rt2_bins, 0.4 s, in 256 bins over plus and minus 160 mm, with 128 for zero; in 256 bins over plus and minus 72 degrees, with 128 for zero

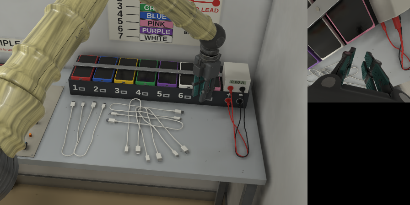R 872 -441 97, -4 3 -100, -53 -85 0, 28. Base. Camera -232 -666 974, 72 27 -64, 37 -93 3

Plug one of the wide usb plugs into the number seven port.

0 106 183 102 128 127 70 187 128 128 128
